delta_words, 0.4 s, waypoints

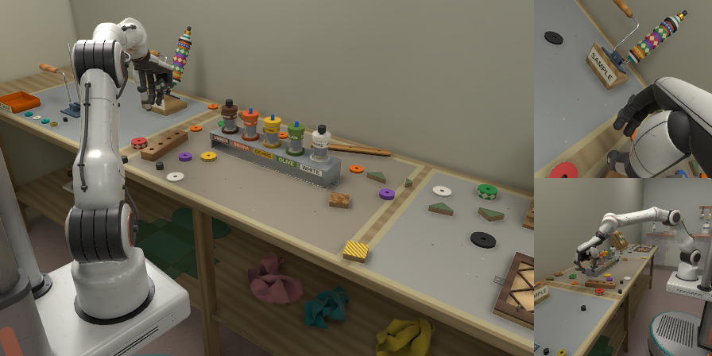R -398 575 1510, 1 100 -1, 20 0 98, 35, tips 21 38 176, 34 95 178, 9 95 177, -14 57 94, -31 56 85. Base. Camera 1518, 0 50 86, 100 -1 0

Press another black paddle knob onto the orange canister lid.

R left 151 down 57 away 33 ccw 7 open 1t500500500i500500500m500500500r500500500l500500500 B500500500
